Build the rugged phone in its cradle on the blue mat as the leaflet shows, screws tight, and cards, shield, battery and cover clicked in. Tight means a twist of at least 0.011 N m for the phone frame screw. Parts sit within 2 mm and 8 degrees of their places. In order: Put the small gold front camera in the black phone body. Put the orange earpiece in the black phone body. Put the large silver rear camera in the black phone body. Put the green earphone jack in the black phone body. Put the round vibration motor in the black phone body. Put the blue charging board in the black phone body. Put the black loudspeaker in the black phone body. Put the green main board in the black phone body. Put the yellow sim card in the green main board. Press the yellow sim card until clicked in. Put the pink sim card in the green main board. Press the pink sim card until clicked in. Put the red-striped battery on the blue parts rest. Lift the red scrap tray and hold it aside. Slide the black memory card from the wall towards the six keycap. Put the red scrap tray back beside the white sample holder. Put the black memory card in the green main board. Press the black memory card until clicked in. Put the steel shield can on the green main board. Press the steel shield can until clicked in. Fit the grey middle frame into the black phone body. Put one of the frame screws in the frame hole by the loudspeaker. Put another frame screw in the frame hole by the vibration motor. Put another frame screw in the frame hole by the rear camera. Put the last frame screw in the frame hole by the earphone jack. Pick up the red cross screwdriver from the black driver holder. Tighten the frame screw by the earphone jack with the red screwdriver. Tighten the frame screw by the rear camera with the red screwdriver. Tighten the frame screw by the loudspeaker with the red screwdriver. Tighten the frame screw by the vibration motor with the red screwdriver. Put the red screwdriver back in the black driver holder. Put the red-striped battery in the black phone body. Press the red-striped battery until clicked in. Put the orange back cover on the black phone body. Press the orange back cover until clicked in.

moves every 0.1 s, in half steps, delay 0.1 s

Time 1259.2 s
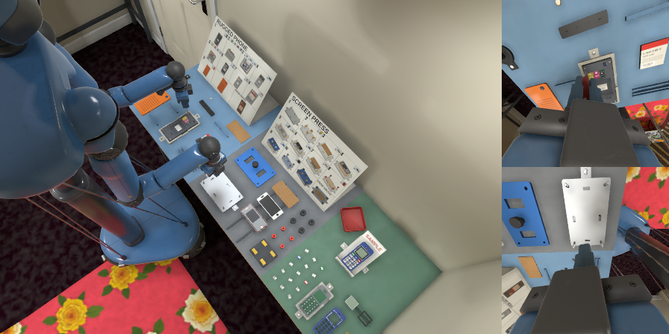C567 R466826384500600499431500427000e391788346 L427835473500600500529500404014e348788441

L497502498500388500500
L497502498500388500500
L496502499500388500500
L494502498500386500500
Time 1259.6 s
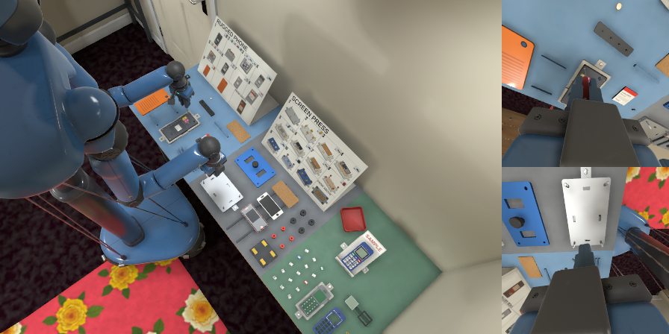C567 R466826384500600499431500427000e391788346 L427835473500600500591500459014e348788441

L495502497500386500500
L497502498500388500500
L497502498500388500500
L495500497500388500500
